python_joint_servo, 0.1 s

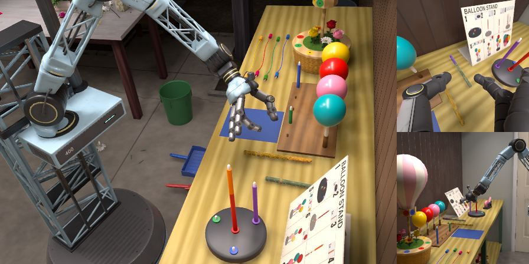R joints -42 33 2 110 91 -48 43, 726 366 1019, 79 -24 -56, -29 -96 0, 51, tips 0 -38 176, 30 125 157, 0 36 178, -30 125 157. Torso joints 485. Base. Camera 1225 -536 1890, -50 56 -66, 81 58 -12
arm.servo_j([-0.736, 0.584, 0.043, 1.912, 1.586, -0.831, 0.755])
arm.gripper.move(0.051)
arm.move_thumb(0.000, -0.038, 0.176)
arm.move_index(0.030, 0.125, 0.157)
arm.move_middle(0.000, 0.036, 0.178)
arm.move_ring(-0.030, 0.125, 0.157)
torso.move(0.485)
base.move(0.000, 0.000, 0.000)

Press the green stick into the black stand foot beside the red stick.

arm.servo_j([-0.759, 0.585, 0.066, 1.932, 1.460, -0.767, 0.790])
arm.move_thumb(0.000, -0.039, 0.176)
arm.move_index(0.030, 0.125, 0.158)
